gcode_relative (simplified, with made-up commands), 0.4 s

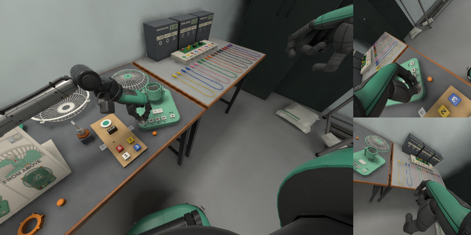R 341 -419 327, 1 0 -100, 100 1 1, 32, tips 15 15 109, 15 80 109, 6 44 74, -10 40 66, -21 39 60. L 481 -9 90, 0 0 -100, -24 97 0, 2, tips 15 -39 123, 24 -55 126, 6 -57 125, -10 -42 57, -22 -42 52. Base. Camera 145 -25 467, 61 -23 -76, -30 -95 5

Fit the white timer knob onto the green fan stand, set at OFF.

T1 G91 G1 X0.0 Y0.0 Z0.0 A0.0 B0.0 C0.0 S32.0
T2 G91 G1 X18.5 Y-83.5 Z7.5 A-0.2 B0.0 C-10.0 S0.0
T2 M100 (index) -0.3 1.3 -0.1
T2 M100 (little) -0.4 -0.3 -1.1
